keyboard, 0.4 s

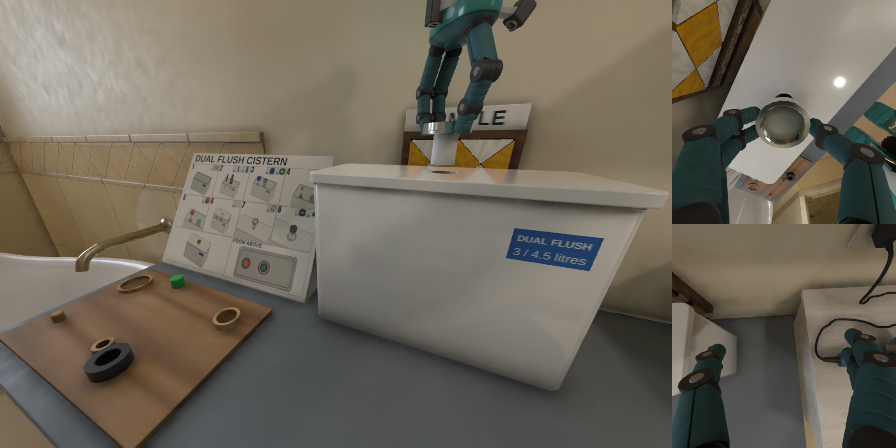R 448 -35 159, 30 81 50, 90 -7 -43, 126, tips 0 -75 145, 12 74 147, -12 74 146. L 145 -23 320, 1 100 1, 10 1 -99, 49, tips 0 33 145, 12 -33 146, -12 -33 147. Base. Head 23 20. Camera 1074, 0 34 94, 100 0 0

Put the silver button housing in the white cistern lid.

L> d4 f12 w1 x15
